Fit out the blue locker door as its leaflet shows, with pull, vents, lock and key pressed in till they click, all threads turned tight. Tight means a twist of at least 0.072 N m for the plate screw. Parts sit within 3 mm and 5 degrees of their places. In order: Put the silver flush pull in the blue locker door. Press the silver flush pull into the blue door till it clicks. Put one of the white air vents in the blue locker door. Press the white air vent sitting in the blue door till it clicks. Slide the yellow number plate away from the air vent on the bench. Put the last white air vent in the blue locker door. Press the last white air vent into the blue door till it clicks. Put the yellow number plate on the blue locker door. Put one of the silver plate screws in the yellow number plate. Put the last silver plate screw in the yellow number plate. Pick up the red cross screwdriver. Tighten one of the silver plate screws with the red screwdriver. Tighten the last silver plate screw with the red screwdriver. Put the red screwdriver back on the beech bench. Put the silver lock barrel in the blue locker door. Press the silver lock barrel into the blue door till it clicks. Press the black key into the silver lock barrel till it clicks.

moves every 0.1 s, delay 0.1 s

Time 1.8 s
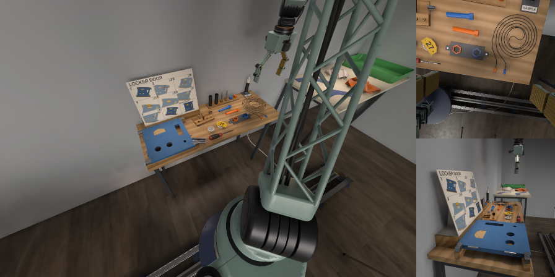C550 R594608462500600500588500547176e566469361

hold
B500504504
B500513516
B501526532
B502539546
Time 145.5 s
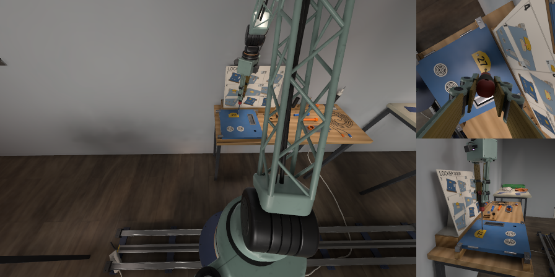C550 R558635458499600501575500566031e550473369

R499504500500541501500
R499504500500540501500
R499504500500540501500
R499504499500539501500
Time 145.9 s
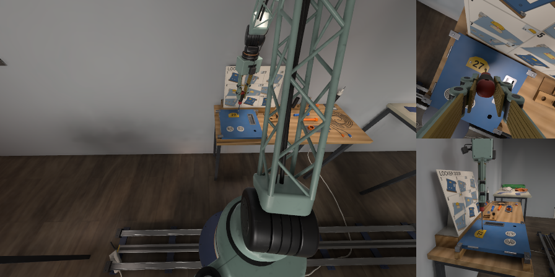C550 R558635458500600501598500519031e550473368

R499504500501539501500
R499504500501539502500
R500504500500539502500
R499504501500539502500
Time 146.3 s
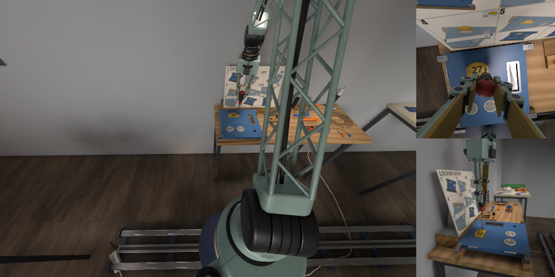C550 R558635457501600501592500461031e549472368

R499504500501539501500
R499504500501539501500
R499504500501540501500
R499504501501540501500
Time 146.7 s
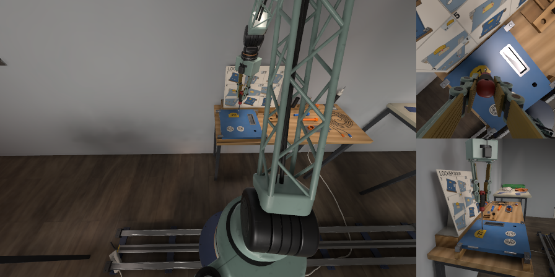C550 R558635457502600501548500412031e549473368

R499504501501539501500
R500504501501539501500
R500504501501540501500
R499504500502541501500
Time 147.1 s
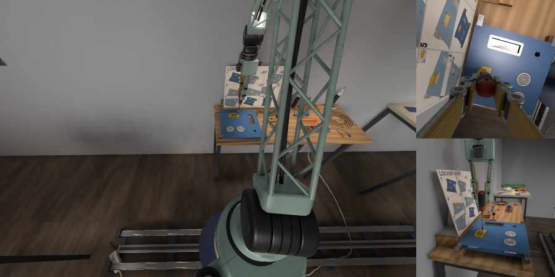C550 R558635458502600500498500400031e549473369

R499504500502541500500
R500504501501541500500
R500504501501541501500
R500504500502541501500
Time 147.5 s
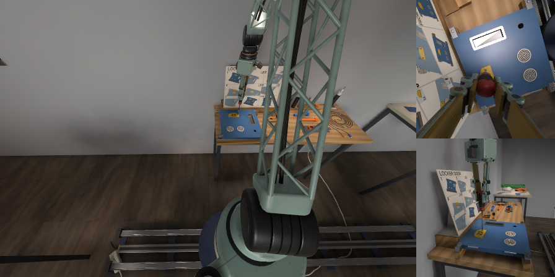C550 R558635458502600499440500420031e549474370

R500504500502541500500
R500504501501541500500
R500504501501538500500
R500504500501524500500
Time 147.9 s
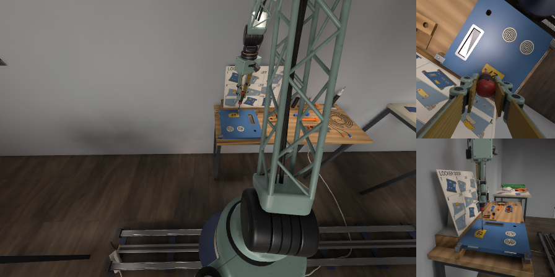C550 R558635458501600498405501468031e549474370

hold
hold
hold
R500499500
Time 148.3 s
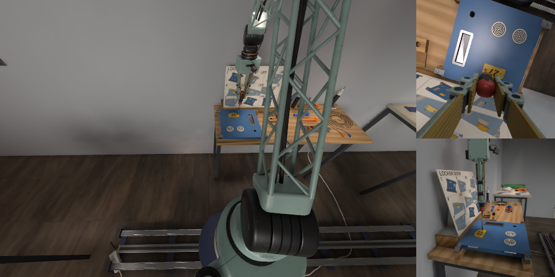C550 R558635458501600498402501482031e549474370

R500495500501497500500
R500494500501483500500
R500496500500468500500
R500499500499461500500
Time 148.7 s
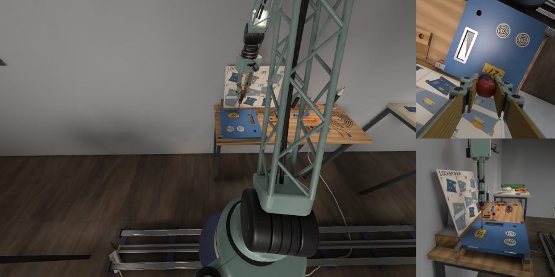C550 R558633458502600499413501451030e549473368

R499500500499460500500
R499500500500460500500
R500500500500460500500
R500500499500460500500
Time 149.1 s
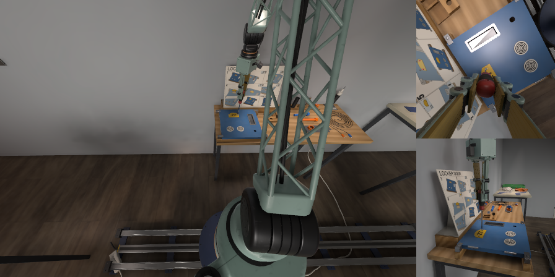C550 R558633458502600500457501410030e549472368

R500500499500461501500
R500500500500462501500
R500500500500461500500
R500500500500461500500
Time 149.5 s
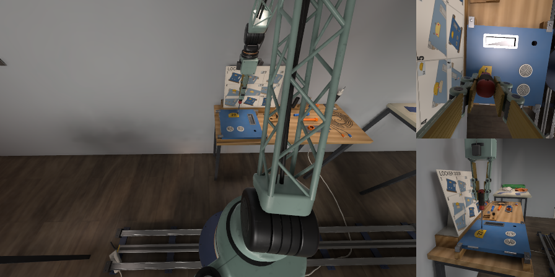C550 R558634458501600501508501400030e549472368

R500499499500461500500
R500499499500461500500
R500500500500462500500
R500500500500462500500
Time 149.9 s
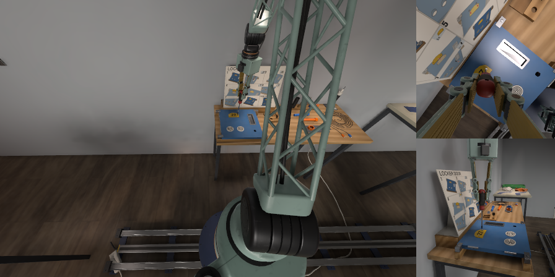C550 R558633457500600502562501422030e549472367

R500500500500461500500
R500500500500461500500
R501500500500461500500
R501500500500462500500
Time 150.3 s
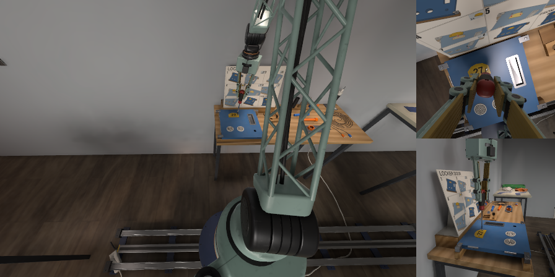C550 R558634457499600502595501470030e550472367

R500500500500462500500
R500500500500461500500
R501500500500461500500
R501500499500461500500
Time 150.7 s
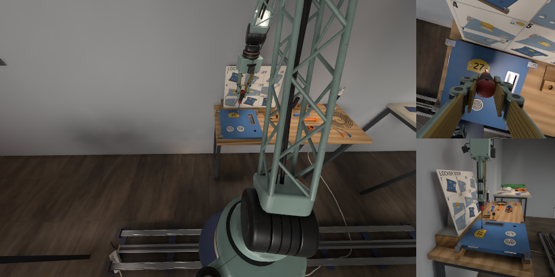C550 R558634457499600501596501528030e550472368

R500500500500461500500
R500500500500460500500
R500500500500459500500
R500500500500459500500
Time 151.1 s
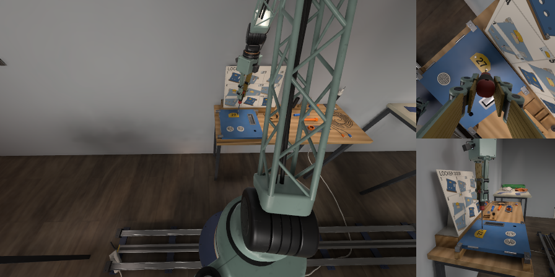C550 R558634457498600500562501578030e550472368

R500499500500460500500
R500500500500460500500
R501500500500460500500
R501500501500460500500
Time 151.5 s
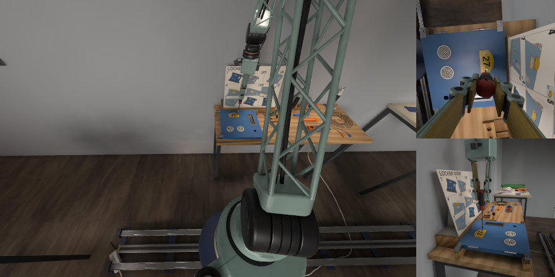C550 R558634457499600499498501600030e550473369

R500501500500469500500
R500505500500485500500
R500506500
R500505500
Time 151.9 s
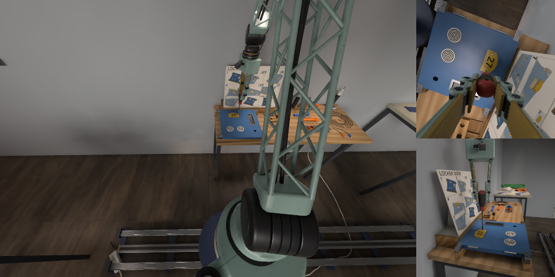C550 R558635458499600499477501597031e550474370

R500503499500500500500
R500504500
hold
hold
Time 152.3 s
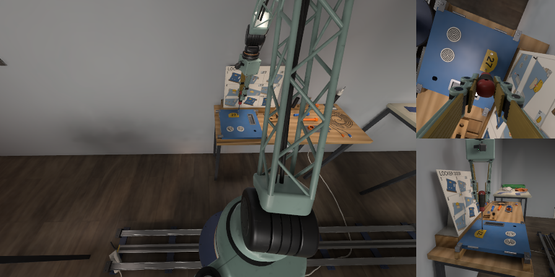C550 R558635458499600499477501597030e550474370

hold
R500504499500517500500
R500504500500535500500
R500504499500541500500
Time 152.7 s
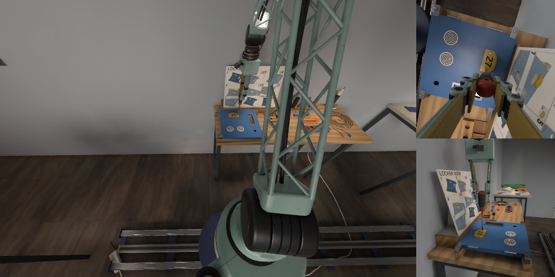C550 R558635458499600499502501600030e550473370

R499504500500541500500
R499504499500542500500
R500504500500542501500
R500504500500541501500
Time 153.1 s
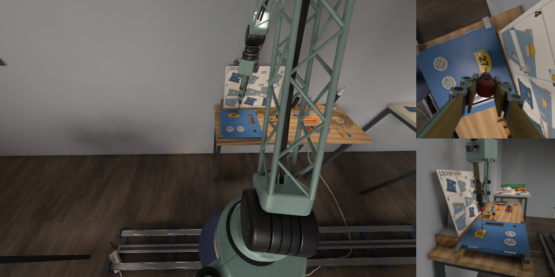C550 R558635458499600500559500581030e550473369

R500504500500541501500
R499504499500541500500
R499504499500541501500
R499504500500540501500
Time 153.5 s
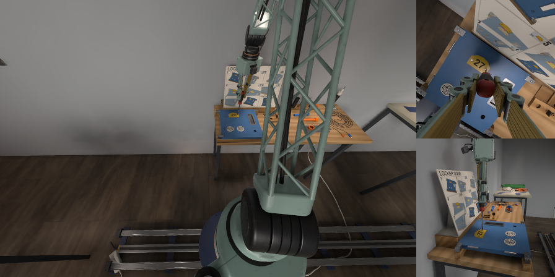C550 R558635457500600501597500525030e550473368

R499504500500540501500
R499504500500540501500
R499504500501540501500
R499504500500540501500
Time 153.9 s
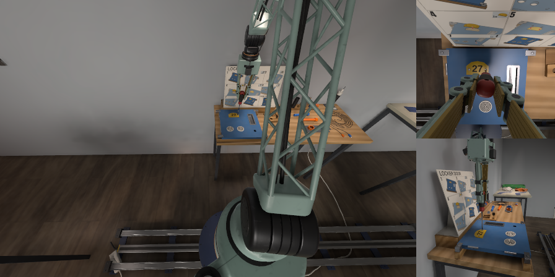C550 R558635457500600502596500473030e549472368

R499504501500539501500
R499504500500539501500
R499504500501540501500
R499504500501540501500
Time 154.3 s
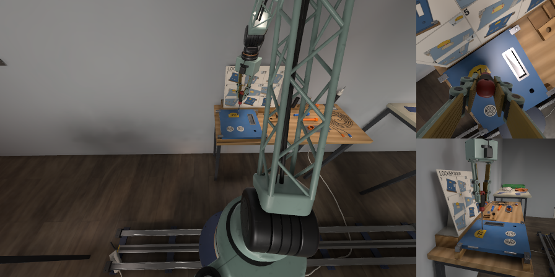C550 R558635457501600501565500424030e549472368

R499504501500540501500
R499504501500540501500
R499504501501539501500
R499504500502539501500
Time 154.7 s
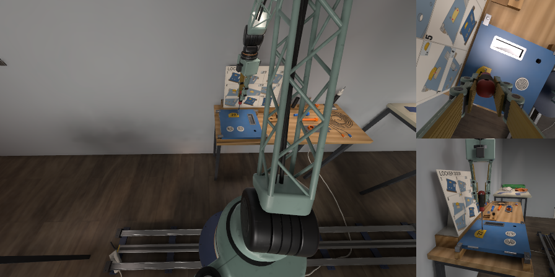C550 R558636458502600501504500400031e549473369

R500503501501540501500
R500503501501540501500
R499503500501540500500
R499503500501541500500
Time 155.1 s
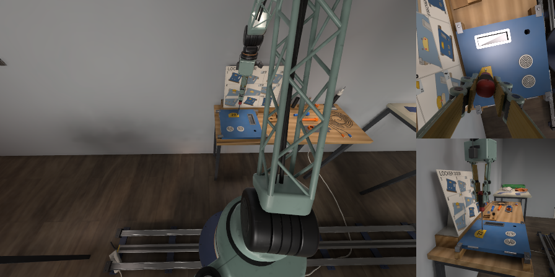C550 R558636458502600500447501415030e549473370

R499503500501541500500
R500503500501542501500
R500503500501542501500
R500503501501541500500
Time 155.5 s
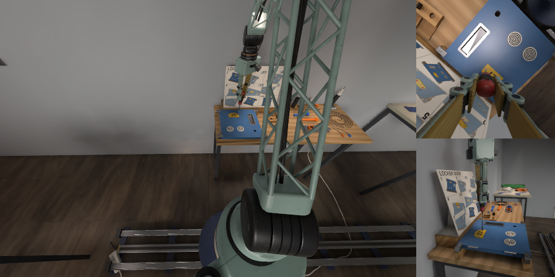C550 R558636458501600499411501455030e549474370

R499503501500531500500
R500503500501515500500
R500503500
R500503500501501500500
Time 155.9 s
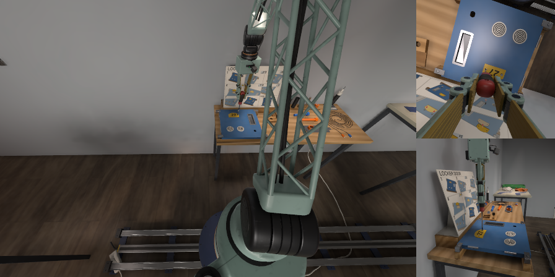C550 R558636458501600499402501482030e549474370

hold
hold
R499499500
R499495500501498500500
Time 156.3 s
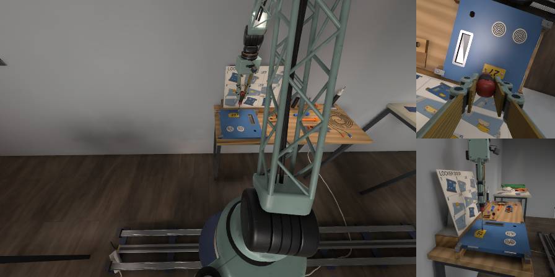C550 R558636458501600499402501482030e549474370

R499494500500483500500
R500496500500467500500
R500499501500461500500
R500499500500460501500
